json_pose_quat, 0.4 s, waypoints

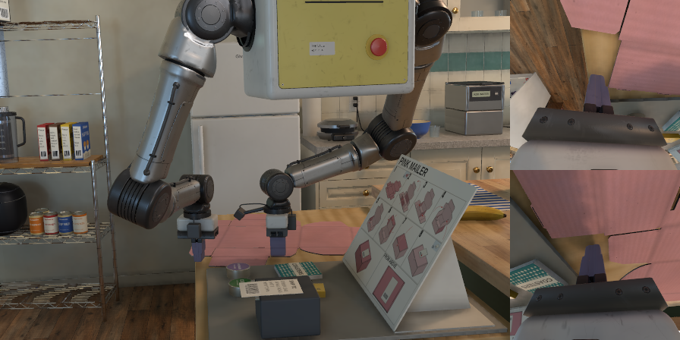R 305 12 26, 0 0 -100, 94 -35 0, 0. L 339 213 26, 0 0 -100, -42 -91 0, 0. Base. Camera -1168 486 506, 95 -27 -17, -28 -96 -3
{"right": {"position": [0.305, 0.012, 0.026], "rotation": [0.001, 0.822, 0.570, 0.000], "gripper": 0.000}, "left": {"position": [0.339, 0.213, 0.026], "rotation": [0.001, -0.977, 0.215, -0.001], "gripper": 0.000}, "base": [0.000, 0.000, 0.000]}

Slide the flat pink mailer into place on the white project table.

{"right": {"position": [0.308, 0.016, 0.013], "rotation": [0.000, 0.826, 0.564, -0.002], "gripper": 0.001}, "left": {"position": [0.338, 0.208, 0.012], "rotation": [0.003, -0.978, 0.210, -0.001]}, "base": [0.000, -0.001, 0.000]}
